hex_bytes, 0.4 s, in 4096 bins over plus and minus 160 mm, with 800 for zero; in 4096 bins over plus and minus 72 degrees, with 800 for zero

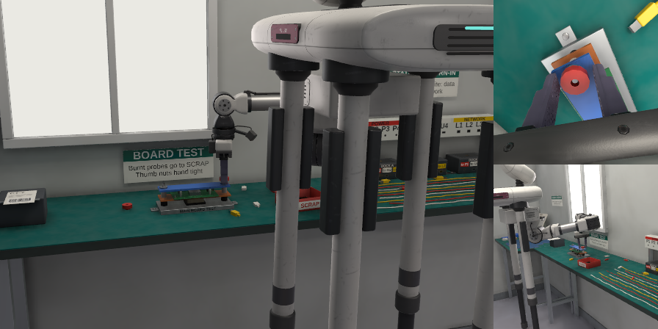R -65 432 1624, 0 100 1, 3 1 -100, 38. Base. Camera 520, 0 23 97, 100 -1 0

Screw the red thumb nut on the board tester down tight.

8067FD8097F57FE298A83800800800
